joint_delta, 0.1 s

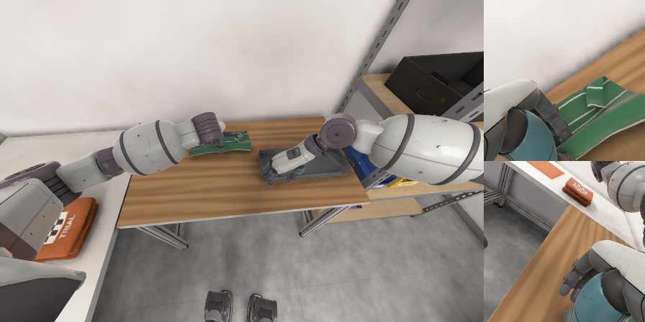R joints 94 56 -92 122 97 -52 -45, 498 -93 888, 1 0 -100, -20 98 0, 45, tips 21 25 153, 30 90 155, 6 91 154. L joints 65 46 -62 118 23 -85 73, 664 165 840, 0 0 -100, -98 -21 0, 17, tips 21 -37 154, 30 -75 155, 6 -74 155. Torso joints 481. Camera 187 9 1432, 57 7 -82, 13 -99 0

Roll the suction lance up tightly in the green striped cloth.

R500500500500500500500499t500500500i500500500m500501500 L500500500500500500500485t503472491i499518494m501507496
